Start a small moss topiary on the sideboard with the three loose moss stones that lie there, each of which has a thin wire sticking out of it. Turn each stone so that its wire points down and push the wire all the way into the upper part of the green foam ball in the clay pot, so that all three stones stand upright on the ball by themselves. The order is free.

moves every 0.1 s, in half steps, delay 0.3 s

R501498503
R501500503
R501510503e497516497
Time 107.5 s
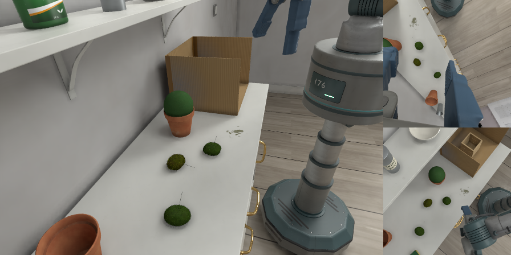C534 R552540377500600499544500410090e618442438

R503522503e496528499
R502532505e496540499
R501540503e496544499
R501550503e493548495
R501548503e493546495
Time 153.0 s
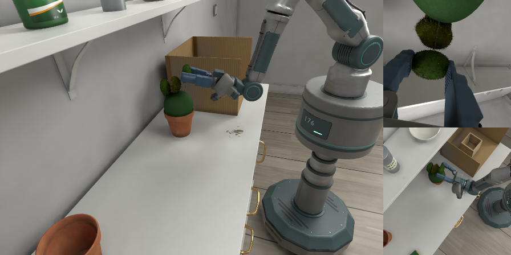C534 R487575442403474499501498400066e586504454

R502502501
hold
R502500501
R502502501
hold
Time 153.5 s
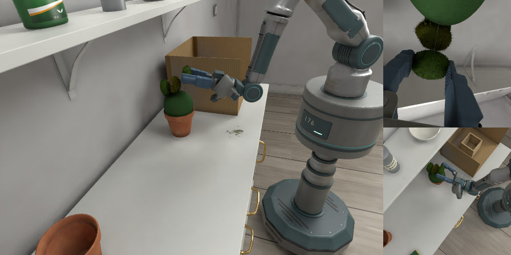C534 R487576442403474499501499400066e585505454

R500502500
hold
R502500501
R502500501
R502502501500500500523
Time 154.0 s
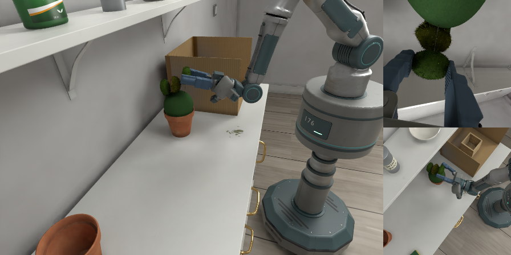C534 R487577442403475499501499400066e585506454

hold
R502498501
hold
hold
hold
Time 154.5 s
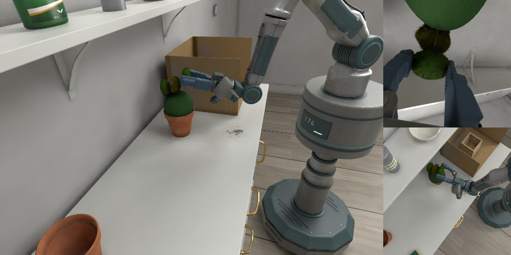C534 R487578442403475499501499400074e584506454

hold
hold
R504496501
hold
R502496501
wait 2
R507472498
R513448500
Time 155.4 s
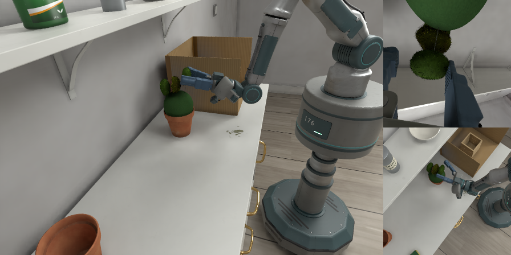C534 R487577442403475499501499400090e584506454

R514438515
R508446532
R501464545
R499484546
R496502530
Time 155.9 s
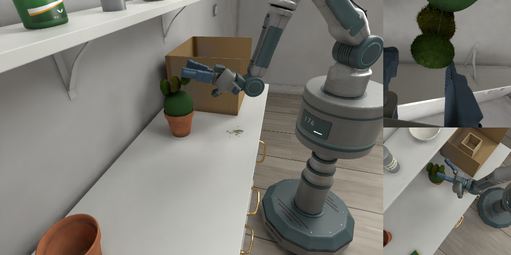C534 R488569443403475499501499400090e590500456

R496514511
R498518499
R501518498
R500520500
R498522499
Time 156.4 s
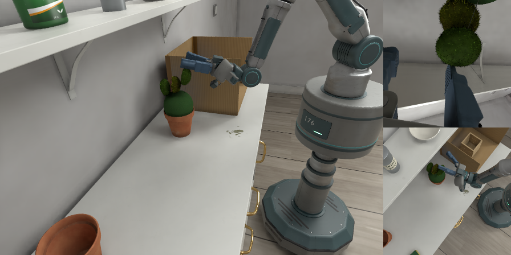C534 R487566452403475499502499400090e591497462

R498520499
R498520499
R498516499
R500512500
R502510501
